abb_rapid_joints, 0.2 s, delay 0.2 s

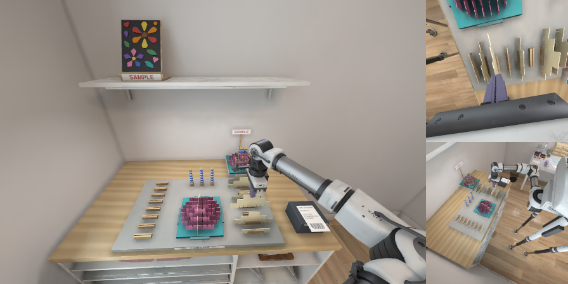R joints 78 97 -85 108 -81 92 -62, 678 -189 162, 0 0 -100, 100 4 0, 0. Torso joints 677. Base. Camera 261 -4 655, 87 -3 -49, -4 -100 0
MoveAbsJ [77.7,97.5,-85.4,107.6,-81.4,92.1,-61.7], vmax, fine, tool0;
g_MoveTo 0.4;
Set_torso [676.7];
Set_base [0.0,0.0,0.0];

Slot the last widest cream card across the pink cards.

MoveAbsJ [72.0,100.4,-79.2,109.8,-76.4,96.5,-76.7], vmax, fine, tool0;
Set_base [0.1,0.2,0.0];
